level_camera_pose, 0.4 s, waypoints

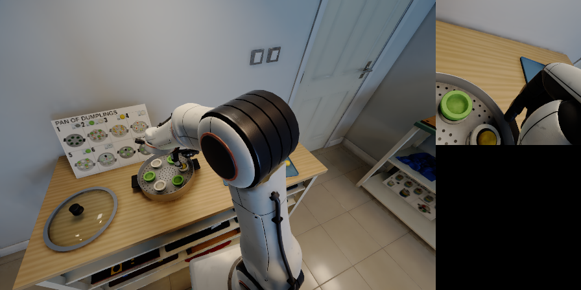R -165 639 552, 0 100 1, 33 -1 94, 26, tips 21 33 176, 22 101 178, 9 61 104, -14 57 93, -30 56 83. Base. Camera 748, 0 70 72, 100 0 0
R459660388500600501533499594026t500500500i500500500m500500500r500500500l500500500 B500500500

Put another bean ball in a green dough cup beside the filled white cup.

R479654397501600500534500594027t500501500m500501501r500500502l500499502
